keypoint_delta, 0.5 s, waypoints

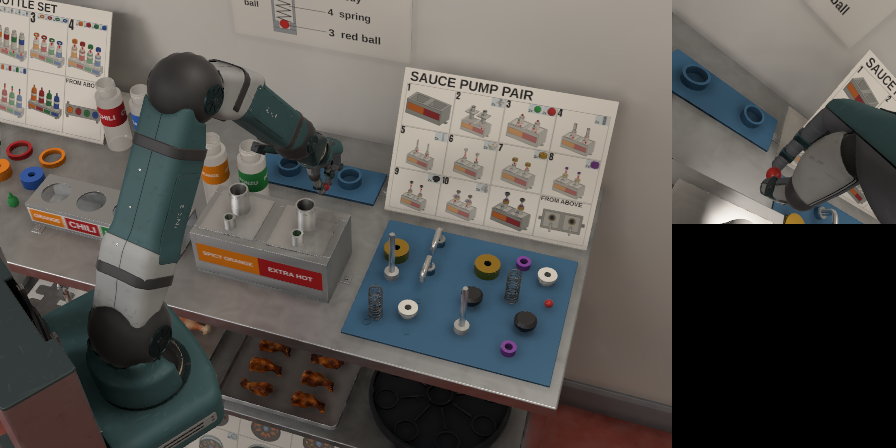R -58 1193 1285, 0 100 0, 49 0 87, 5, tips 15 31 125, 16 58 126, 7 44 68. Base. Camera 1350, -2 71 70, 100 3 0

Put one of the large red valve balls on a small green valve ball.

R384465492505499502493500497t501505499i501495498m500500499 B500500500
